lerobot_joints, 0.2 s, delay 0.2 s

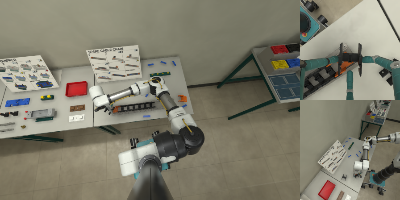R joints 71 -1 -89 98 70 -94 82, 438 201 81, 1 0 -100, 96 28 1, 44, tips 0 -35 199, 28 20 200, -14 8 196. Torso joints 446. Base. Camera 35 -16 1095, 34 -10 -93, -28 -96 0
{"j1.pos": 70.9, "j2.pos": -0.6, "j3.pos": -88.8, "j4.pos": 98.1, "j5.pos": 70.2, "j6.pos": -94.0, "j7.pos": 81.5, "grip.pos": 25, "thumb_x.pos": 0.0, "thumb_y.pos": -34.8, "thumb_z.pos": 198.9, "index_x.pos": 28.5, "index_y.pos": 19.7, "index_z.pos": 199.6, "middle_x.pos": -14.4, "middle_y.pos": 8.1, "middle_z.pos": 196.2, "t1.pos": 445.6, "forward.pos": 0.0, "left.pos": 0.0, "turn_left.pos": 0.0}

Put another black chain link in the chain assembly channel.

{"j1.pos": 73.8, "j2.pos": 19.7, "j3.pos": -92.1, "j4.pos": 119.6, "j5.pos": 72.7, "j6.pos": -91.1, "j7.pos": 37.7, "grip.pos": 17, "thumb_x.pos": 0.0, "thumb_y.pos": -23.0, "thumb_z.pos": 197.0, "index_x.pos": 17.2, "index_y.pos": 3.5, "index_z.pos": 196.2, "middle_x.pos": -14.6, "middle_y.pos": 8.0, "middle_z.pos": 196.2, "t1.pos": 445.3, "forward.pos": 0.0, "left.pos": 0.1, "turn_left.pos": 0.0}
